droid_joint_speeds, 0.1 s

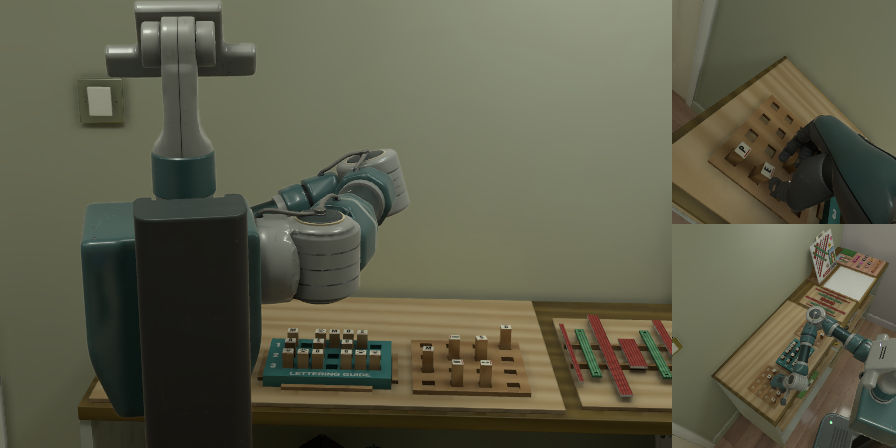R joints 91 26 -107 123 -135 88 -71, 462 12 83, 1 -1 -100, 99 -10 1, 12, tips 15 28 124, 15 66 125, 7 44 74, -9 40 66, -21 39 59. Torso joints 659. Base. Camera -1240 45 830, 94 -17 -31, -17 -98 0

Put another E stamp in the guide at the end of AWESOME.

[-0.01, -0.02, -0.01, -0.02, -0.01, 0.00, 0.01, 0.88, 0.000, 0.000, 0.000, 0.000, 0.000, 0.000, 0.000, 0.000, 0.000, 0.000, 0.000, 0.000, 0.000, 0.000, 0.000, 0.000, 0.000, 0.000, 0.00]
